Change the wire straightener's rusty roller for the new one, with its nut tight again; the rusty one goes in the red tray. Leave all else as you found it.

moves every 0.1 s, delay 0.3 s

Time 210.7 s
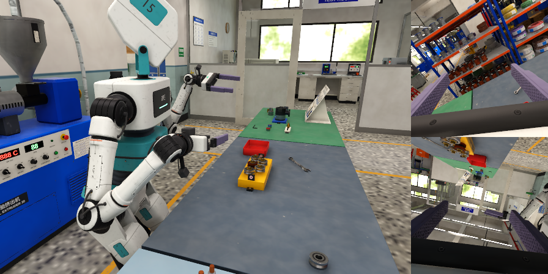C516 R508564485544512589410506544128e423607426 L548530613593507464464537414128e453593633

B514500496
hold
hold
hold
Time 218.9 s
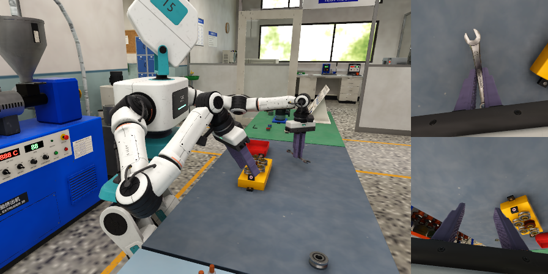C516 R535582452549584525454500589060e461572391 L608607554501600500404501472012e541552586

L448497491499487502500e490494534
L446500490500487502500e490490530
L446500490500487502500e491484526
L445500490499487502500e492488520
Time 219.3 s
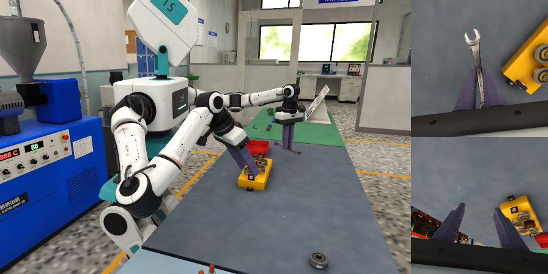C516 R535582452549584525454500589060e461572391 L589598550502600500412502452012e536551604

L445500490499487502500e493495515
L446500490499487502500
L448500490500487502500
L452500491500488501500
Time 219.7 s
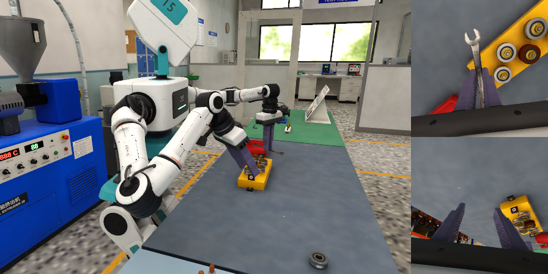C516 R535582452549584525454500589060e461572391 L565598546501600500424501435012e532546613

L457500492500490501500e500491503
L469500494500493502500e501488502
L481499496500495502500e501497500
L491500498e501501498
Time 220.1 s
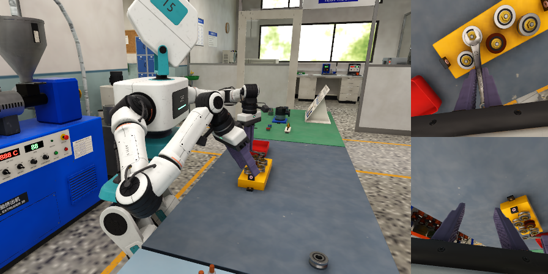C516 R535582452549584525454500589060e461572391 L543598542502600500437501422012e532545615

hold
hold
hold
L498501499
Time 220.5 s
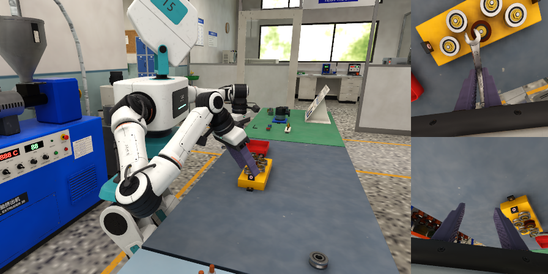C516 R535582452549584525454500589060e461571391 L536598541500600500442500418012e532544614

L496503498
L493505496
L491508495
L491510495
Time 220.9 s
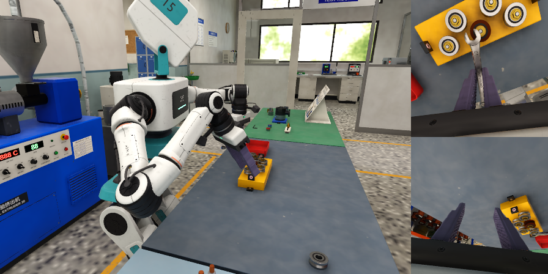C516 R535582452549584525454500589060e461572391 L536598541500600500442500418012e532545614

L492509495
L497507496
L501506497
L505504497
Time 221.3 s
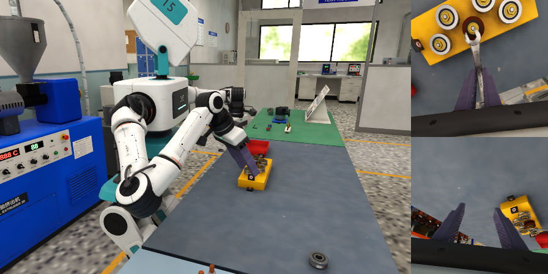C516 R535582452549584525454500589060e461572391 L532602538500600501442500418012e533547612

L507502497
L507500497
L505500498
L504499499
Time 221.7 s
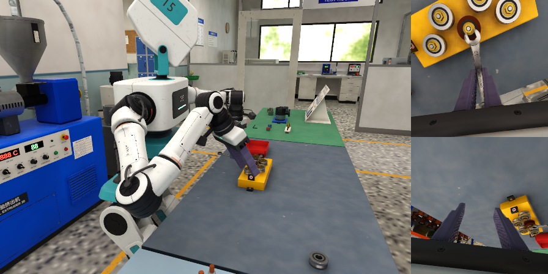C516 R535582452549584525454500589060e461572391 L532604537500600501442500418012e533548611

L502499499
L501500499
hold
hold
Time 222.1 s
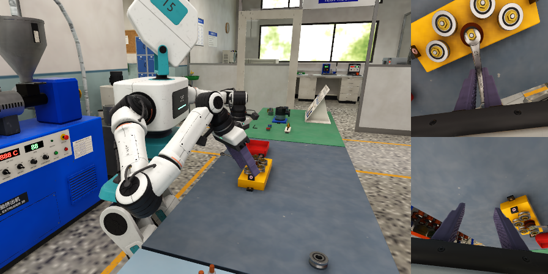C516 R535582452549584525454500589060e461572391 L535604536500600500442500418012e534548611

L500500498499499500500
L499500497499497500500
L498500495500495500500
L497500493500493500500
L496500491499490500500
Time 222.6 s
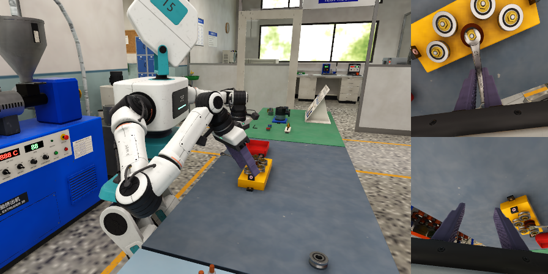C516 R535582452549584525454500589060e461572391 L535604536500600500444500417012e534548610

L495500488499485500500
L495500486499483500500
L496500486498482500500
L496500485498481501500
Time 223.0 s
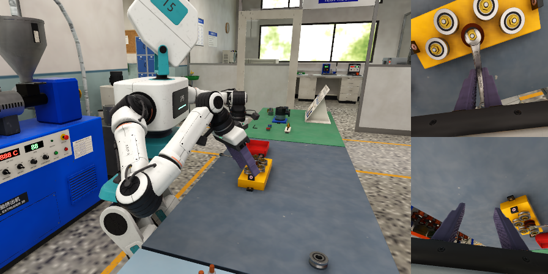C516 R535582452549584525454500589060e461572391 L534604534500600501453501412012e535548607

L497500486498481501500
L499500487498482500500
L499500487498483500500
L500500489498485500500
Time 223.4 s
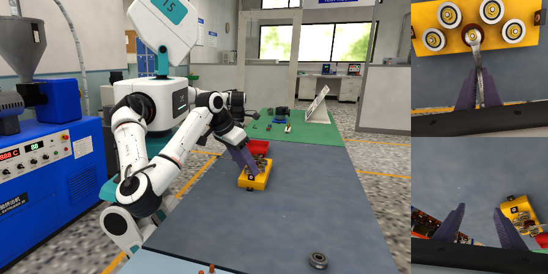C516 R535582452549584525454500589060e461572391 L532604531500600502474502403012e537549603

L501500491499488500500
L501500494500492500500
L501500496500495499500
hold
